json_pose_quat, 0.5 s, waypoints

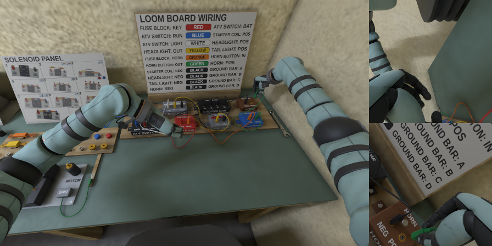R 683 -413 108, 1 -9 -100, 98 18 -1, 1, tips 12 29 104, 14 47 106, 6 38 53. L 440 -14 165, 46 -54 -71, 76 65 0, 12, tips 14 -22 91, 14 -57 91, 6 -37 63. Base. Head -5 43. Camera 122 -8 546, 66 -6 -75, -9 -100 1
{"right": {"position": [0.683, -0.413, 0.108], "rotation": [0.033, 0.641, 0.767, -0.031], "gripper": 0.001, "thumb": [0.012, 0.029, 0.104], "index": [0.014, 0.047, 0.106], "middle": [0.006, 0.038, 0.053]}, "left": {"position": [0.440, -0.014, 0.165], "rotation": [0.346, 0.390, 0.838, -0.160], "gripper": 0.012, "thumb": [0.014, -0.022, 0.091], "index": [0.014, -0.057, 0.091], "middle": [0.006, -0.037, 0.063]}, "base": [0.000, 0.000, 0.000], "head": [-0.086, 0.751]}

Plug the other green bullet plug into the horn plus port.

{"right": {"position": [0.687, -0.417, 0.090], "rotation": [0.042, 0.641, 0.766, -0.031], "gripper": 0.000, "thumb": [0.014, 0.042, 0.100], "index": [0.016, 0.033, 0.100]}, "left": {"rotation": [0.345, 0.390, 0.838, -0.159], "gripper": 0.013, "thumb": [0.014, -0.021, 0.090], "index": [0.014, -0.058, 0.091], "middle": [0.006, -0.037, 0.062]}}
